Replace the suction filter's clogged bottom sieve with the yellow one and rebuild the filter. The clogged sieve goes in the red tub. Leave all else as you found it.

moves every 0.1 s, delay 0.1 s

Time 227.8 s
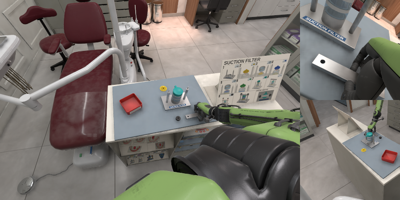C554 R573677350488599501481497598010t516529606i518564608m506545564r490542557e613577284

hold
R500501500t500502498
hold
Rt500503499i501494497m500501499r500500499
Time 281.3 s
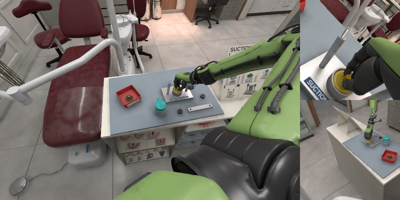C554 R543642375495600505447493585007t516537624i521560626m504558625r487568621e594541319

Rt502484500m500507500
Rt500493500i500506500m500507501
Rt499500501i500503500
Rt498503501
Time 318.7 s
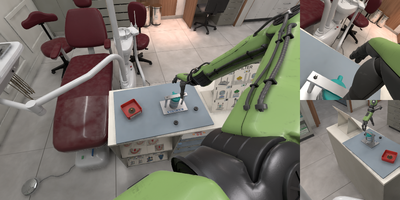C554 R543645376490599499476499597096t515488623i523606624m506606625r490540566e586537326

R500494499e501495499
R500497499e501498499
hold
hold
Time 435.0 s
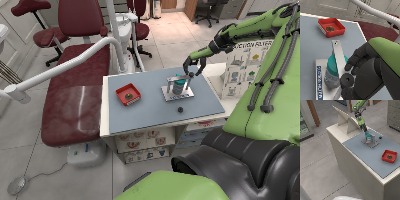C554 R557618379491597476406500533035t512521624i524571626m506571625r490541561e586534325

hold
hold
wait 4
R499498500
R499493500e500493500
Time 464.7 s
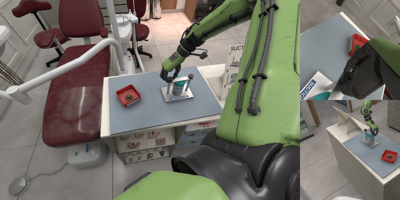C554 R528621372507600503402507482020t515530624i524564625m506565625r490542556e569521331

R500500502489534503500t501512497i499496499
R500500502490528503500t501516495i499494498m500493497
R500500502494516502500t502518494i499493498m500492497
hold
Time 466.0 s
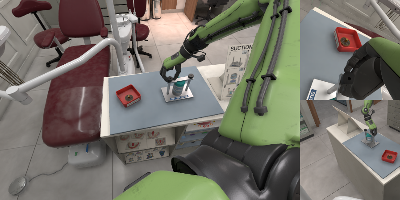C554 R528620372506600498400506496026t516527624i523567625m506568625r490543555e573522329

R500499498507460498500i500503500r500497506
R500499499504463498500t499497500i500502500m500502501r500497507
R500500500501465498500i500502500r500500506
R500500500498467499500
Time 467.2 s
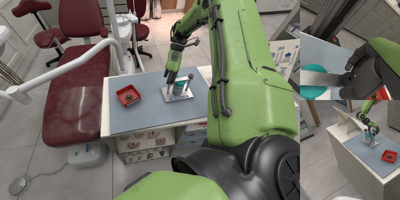C554 R529621372488599505475502403036t515521624i523572625m506572625r490541566e546528340

Rt500505500i500497500m500495500
Ri500496500
R500500500500501500500t500505500i500496500m500494500
R500500500500501499500t500505500i500496500m500495500
R500499500500502499500i500496500m500497500
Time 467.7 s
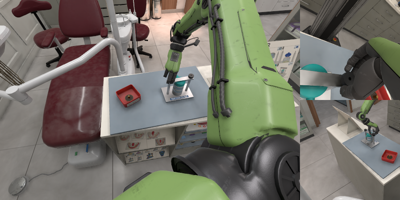C554 R529621372488599506474503403027t515526624i523568625m506567626r490541566e546528340

Rt500504499i500499500m500497499
R500500500500501500500t501517494i499493498m499491496r500500498
R499500500500503499500t503529488i498487496m499485493r500500497
R499499499501513495500m499485493
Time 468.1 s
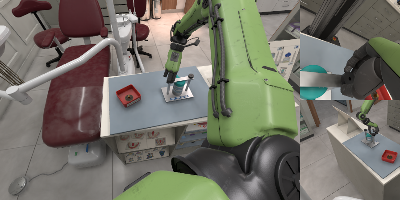C554 R529621372490599506473503404021t515529624i523565625m506565626r490541566e546528340

R498499499502523492500t503528489i499488496m500484493r500500497
R498499498503529493500t502524491i499490496m500485494r500500497
R498499499503532496500t500516495i499494498m500489496
R499499499503533499500t500516495i499495499m499491497r500500497
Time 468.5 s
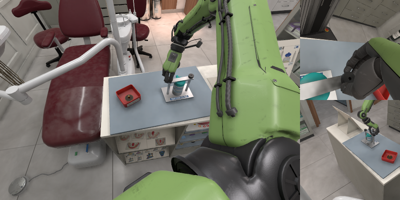C554 R529621372502599510441510420019t516530624i524563624m507564625r490541561e554523337

R499499500502534501500t500516495i499496499
R500499500500535502500r500501497
R499499501497537503500t500515495
R500499502493539502500t501514496m500492497r500501498
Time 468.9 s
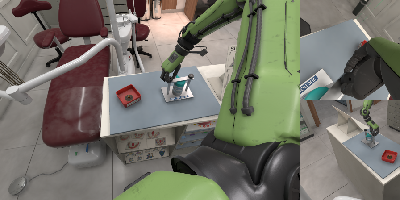C554 R529621372507599509408510461020t515530624i523564625m506565625r490541558e567521332

R500499503490539502500t501515495r500501498
R500499503490534503500t501516495m500490497
R500500502491528503500t501517495i499494499r500501499
R500500502494516502500t501518494i499493498m500489496
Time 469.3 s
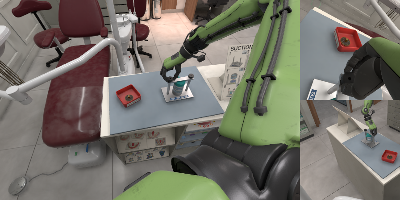C554 R528621372504600493400505508020t516530624i523564625m506565625r490542556e574523329

hold
Rt500516495i500494498m499490497
Rt499510497i500498499m499494498
Rt499508498m499495499
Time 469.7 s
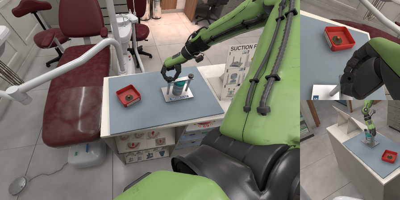C554 R528621372501599488403504522019t516530624i524563625m506564625r490543556e576523328

Rt500503500i499499500m501498500
R499500500500498500500t500499500i499500500m501500500
R500499499504487498500t500498500i500502500m501502500
R500499498509474497500t500497500i500503500m500503500
R499499497511465497500t500496500i500504500m500504500
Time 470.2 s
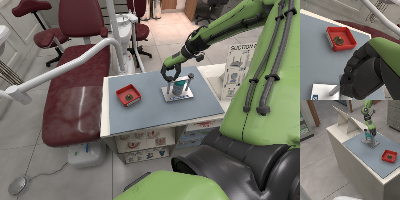C554 R528620372503600491401504514023t516527624i523565625m507566626r490543556e574523329

R499499497510460498500t500495500i500505501m500505500r500498504
R500499498507460498500r500499505
R500500500504463498500t499498500r500500507
R500500500501465498500i500501500m499501500r500499506
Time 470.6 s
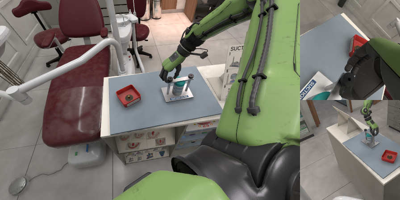C554 R529620372506599510412510453034t516522624i523571626m507571626r490542560e562521334

R500500500498467499500r500499505
R501500500497468501500
R501501501497468504500
R501502501498469507500
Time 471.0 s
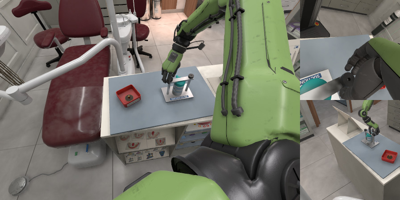C554 R529620372502599510441509420035t515522624i523571626m506572626r490541565e552523337

R501502501498474508500
R501501501499485505500
R500500500500495502500
hold
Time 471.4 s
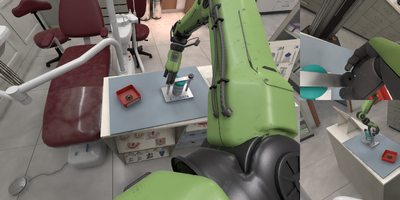C554 R529621372489599506474503403035t515522624i523572626m506572626r490541565e546528340

R500500500500500500500
hold
Rt500505500i500495500m500495500
Ri500494500
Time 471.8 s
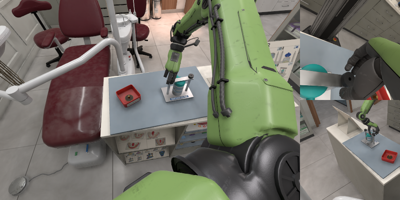C554 R529621372488599506475503403035t515522624i523571626m506572626r490541565e546528340

Rt500505500i500494500m500494500
R499500500500501499500t500505500i500496500m500495500
Rt501511497i500493498m500494498
R500500500500501500500t502523492i499488496m500489495r500500497
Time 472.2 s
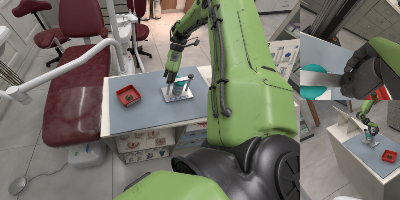C554 R528621372489599506474503403022t515528624i524565626m506565626r490541565e546528340

R500500500500502500500t502523492i498488496
R500499500500502499500t502521493m500489496r500500497
R500499500500503499500r500500497
R499499499501512496500t502519494m499490496
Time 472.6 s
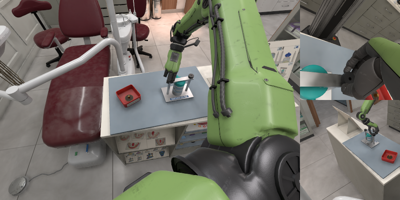C554 R529621372490599506471503404019t515530624i524563625m507565625r490541562e546528340

R498499499502523492500t502517495i499491498m499491497r500500497
R498499499502529493500t502515496i499492498m500493497r500501497
R499499499503532496500t502513496i499493498
R499499499503533499500t502512496i499494498m500495498r500501497
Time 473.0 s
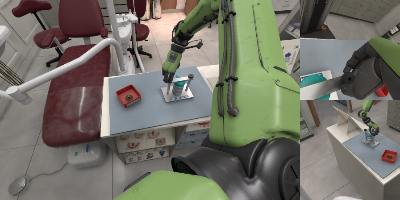C554 R529621372503599510441510420020t514529624i524563625m506564625r490541558e551524338

R499499500502534501500t502510497i499496499m500496499r500501498
R500499501500536502500t502509498i499497499
R500499501497537503500t502510498i499496499r500501499
R500499502493539503500t502511497
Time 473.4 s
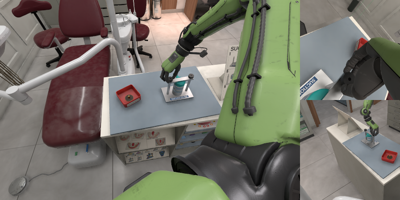C554 R528621372507599507406509468021t514529624i524564625m506565625r490543556e567521332

R500500503490539503500
R500500502489534503500t503509497
R500499502490528503500
R500500501494516501500
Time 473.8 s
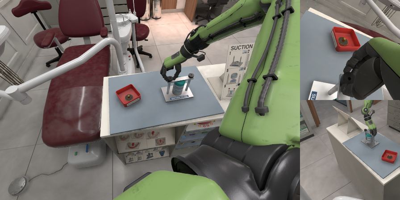C554 R528620372502599489402504518021t515529624i524564626m506565625r490543556e575523328

hold
Rt501512497i499494498m500494498
Rt502513497i499493498
R500499500t501510498i499495499m500495499
Rt501503500i500499500m500499500
R500499499501498500500t500499500i500501500m500501500
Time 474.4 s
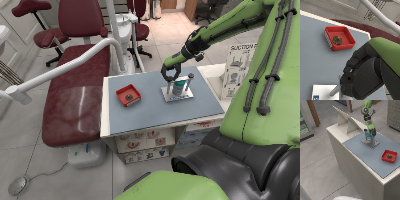C554 R528620372501599487402504522020t515529624i524564626m507565625r490543556e575523328

R500499498505487499500t500498500i500502500m500502500
R500499497510475497500t500497500i500504500m500504500
R499499497512465497500t500496500i500504500m500504500
R499499498510460498500t500496500i500506500m500504500r500498504
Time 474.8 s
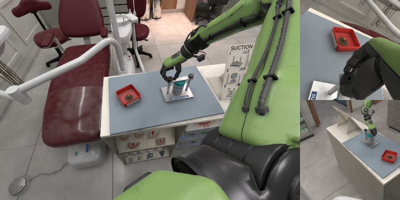C554 R528621372505600496400505503025t515527624i524566626m507567625r490543556e573522329

R500499499507460498500t500497500m500503500r500499505
R500499500504463497500t500498500r500499505
R500499499501466497500r500499506
R500500499499467499500r500499505
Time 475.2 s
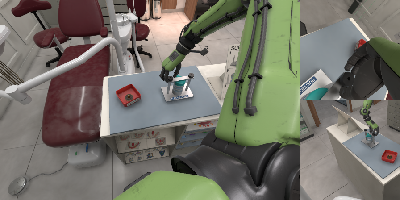C554 R528620372505599511419511442034t515523624i524572626m507572625r490542561e558521335

R501501500497467501500r500499504
R501501501497468503500
R501502501498470507500
R502501501498474509500
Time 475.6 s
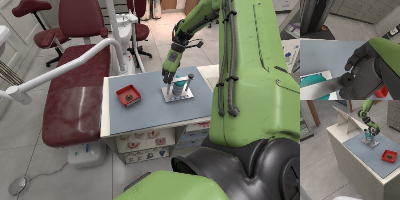C554 R528620372497600508457506410035t515522624i524572626m507572625r490540566e548526339

R501500501499484506500
R500501500
hold
R500500500
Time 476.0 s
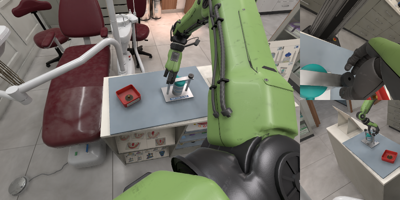C554 R529621372488599506475502403035t515522624i524572626m507572625r490540566e546528340

Rt500504500i500494500m500496500
Rt500505500m500495500
Ri500493499
R499500500500501499500t500504500m500495500
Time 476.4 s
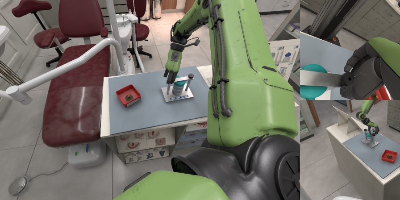C554 R529621372488599506475503403026t515526624i524567626m507568625r490540566e546528340

Rt500505499i499496499m500498499
R500500500500501499500t501518494i498490497m499492496r500500498
Rt503529489i498485495m499487494r500500497
R500499500500502500500t503526490m499488495
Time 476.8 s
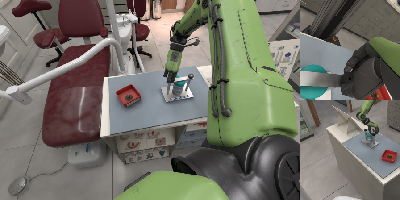C554 R529621372489599506473503404020t515530624i524564625m506565624r490540565e546528340

R499499499500504499500i498485496m500488496r500500497
R499499499501512495500t503524491i497486496r500500497
R498499499502522492500t503522492i497488496m500490496
R498499499503529493500t502518494i498490497m500492497r500501497
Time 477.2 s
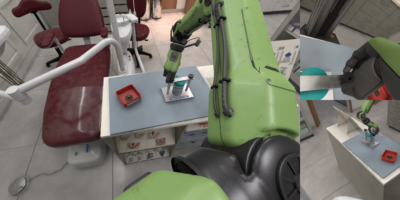C554 R529621372498600508456506410019t515530624i524563625m506564624r490540560e548526339

R499499499504532496500t502514496i498492498m500495499
R499499499503533499500t502512497i499494498m500496499r500501497
R499499500502534501500t502511497m500497499
R500499501500536502500t502510497i499495498m500497499r500501498
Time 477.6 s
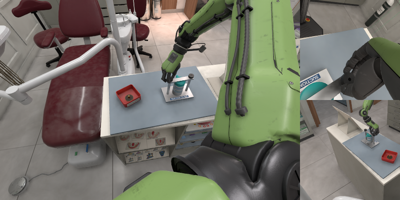C554 R528621372506599511423511438020t514529624i524563625m506564624r490542558e557522335

R500500501497537502500
R500500502493538502500t502511497i498494498r500501499
R500499502491538503500t503515496i498492498m500494499
R500499503490535503500t503518494i498490497m500492498
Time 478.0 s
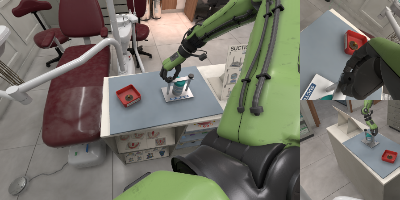C554 R528621372506600500401507489020t514529624i524564625m506565624r490543556e569521331

R500499502490528503500t503519494i498489497
R500500501494516502500t502517494
Rt502516495i499490497m500494498
Rt502514496i499491497m500495498
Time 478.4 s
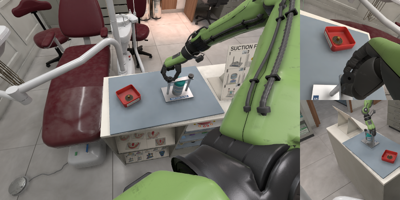C554 R528621372501599488403503522019t515530624i524563625m506564625r490543556e575523328

Rt502513496i499492497
Rt501509497i499494498m500497499
Rt500503499i499498499m500499500
R500499500500498499500t500499500i500501500m500501500
R500499499505487498500t500498500i500502500m500502500
R499499498509474498500t500497500i500503500m500503500
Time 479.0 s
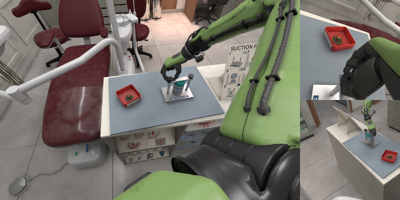C554 R528621372502599489402504518022t515528624i524565625m506566624r490543556e574523329

R499499497511465497500t500496500i500504500m500504500
R500498498511460497500t500495500i500506500m500505500r500498504
R500498498507460498500r500497506
R500499499504463498500i499503500m500502501r500498508
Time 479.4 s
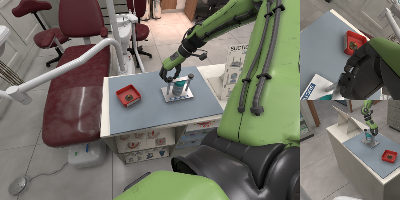C554 R528620372506600506404508473030t515524624i524569625m506570624r490542557e568521331

R500500500501466498500
R500501500498467499500r500500504
R501501500497467501500
R501501501497468503500
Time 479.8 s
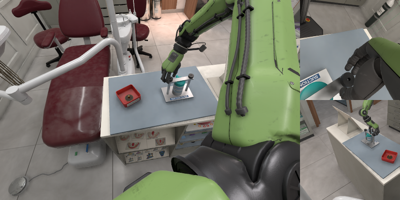C554 R529620372503599511437510423035t515522624i523572625m506572625r490540565e552523337

R501501501498470506500
R501501501498473508500
R501501501499484506500
hold
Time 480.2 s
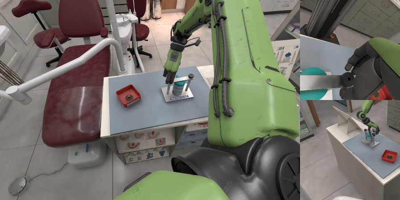C554 R529620372491599506471503404035t515522624i523572625m506572625r490540566e546527339

hold
Rt500503501i500496500m500496500
Rt500504501i500495500m500495500
Ri500495500m500495500
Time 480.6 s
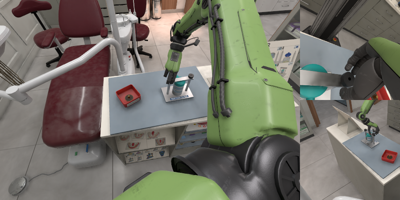C554 R529621372488599506475503403034t515522624i523571625m506571625r490540566e546528340

R500500500500501499500t500505500i500495500m500495500
R500500500500502499500t500507498i500497499m500497499
Rt502520493i499491497m500491496r500501498
R500500500500502500500t503526491i498488496m500488495r500500497
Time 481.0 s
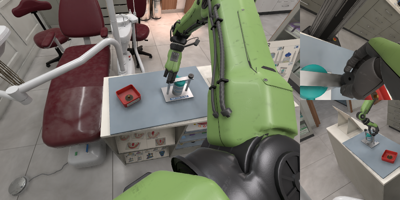C554 R529621372490599506473503404022t515528624i524566625m506565625r490540566e546528340

R499499500500504499500t503529488i498485495m499486494r500500497
R499499499501512495500t504533486i498483494m499484493r500500497
R498499498502522493500t504531486r500500497
R498499498503529493500t504530488i498484495m500485494
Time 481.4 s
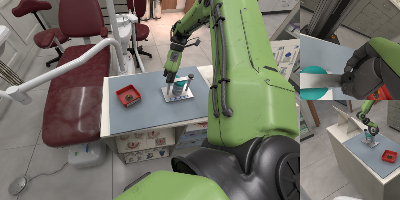C554 R529621372495600508461505408018t515531624i524564625m505564624r490540562e548525338

R498499499503532495500t503527489i497487496m500488495r500501497
R499499499503533499500t503523492i498490497m501490497
R499499499502534501500t502517494i498493498m501494498r500501497
R499499500500535502500t502513497i499495499m501496499
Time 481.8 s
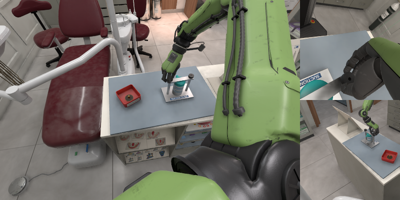C554 R529621372505599511427511433019t515530624i524563625m505563624r490541559e557522335

R500499501497537503500t502509497i499497499m500497499r500501498
R500499502493539503500t502507498i499497499m500498499
R500500502490539502500t502506498i499497499
R500499502489534502500t502508498i499496499m500496499
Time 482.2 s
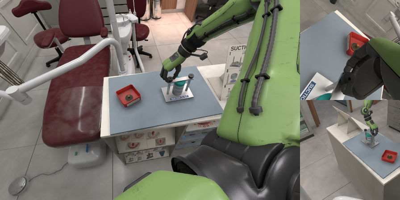C554 R528620372506600500401506489021t514529624i524565625m506565625r490542556e572522330

R500499502490528503500t503515496i499492498m500493498r500500501
R500500502494516502500t504523492i498488496m500489496
Rt504525491i498488496m500489496
R499499500t504523492r500501499
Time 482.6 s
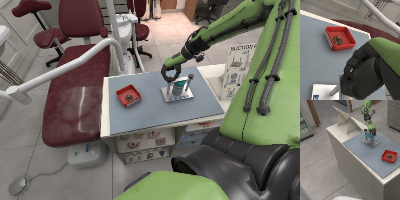C554 R528620372501599488402504522020t515530624i524564625m506564625r490542557e575523328

Rt503522493
Rt502516495i499492498m499493498
Rt501506498i500497499m500498499r500499501
R500499499501498499500t500499500i500501500m500501500
R499499499505487498500t500498500i500502500m501502500
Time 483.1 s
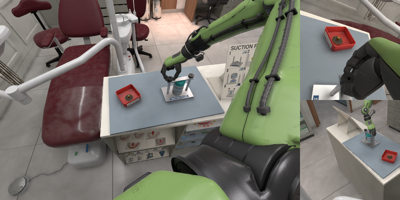C554 R528620372501599487402504522020t515529624i524564625m506564625r490543556e575523328

R499499498509474498500t500497500i499503500m500503500
R499499497511465498500t500496500i500504500m500504500
R500499497511460498500t500495500i500505500m500506500r500499504
R500499498507461498500m500504500r500499505
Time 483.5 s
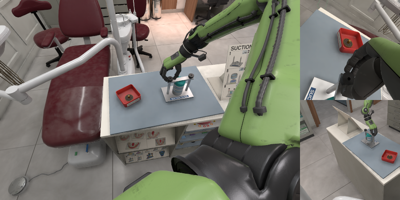C554 R528620372506600503402507480029t515525624i524569625m506568625r490542557e568521331

R500499499504463497500r500498506
R500499500501465498500r500499505
R500500500498467499500
R501501501497468501500r500500502
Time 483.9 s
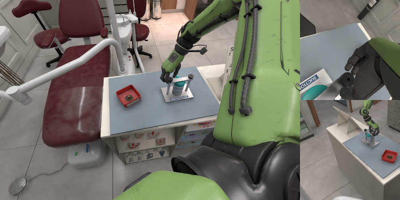C554 R529620372504599512428511432034t515522624i524572625m507572625r490540564e555522336

R501502501497468504500
R501502501497469507500r500500501
R501501501498473508500
R500501501499485506500
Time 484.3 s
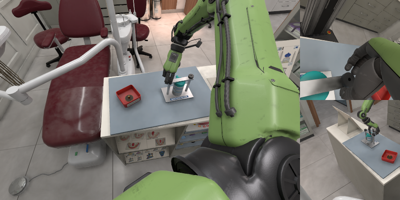C554 R529621372492599507466504406035t515522624i524572625m507572625r490540566e546528339

R500501500500495502500
R500500500
hold
Rt500503500i500496500m500497500
